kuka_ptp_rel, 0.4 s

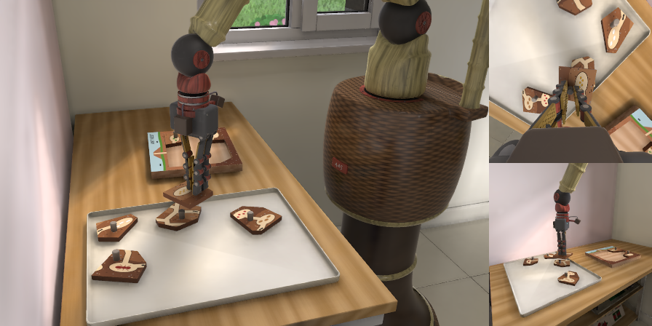R joints -2 28 30 84 1 37 -27, 644 26 100, 2 1 -100, 47 -88 0, 12. Torso joints 249. Base. Camera 1025 872 594, -46 -77 -44, -86 51 1

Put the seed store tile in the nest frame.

PTP_REL {A1 9.08, A2 -3.54, A3 1.88, A4 4.33, A5 0.20, A6 -2.55, A7 -25.35}
GRIP(0.0)
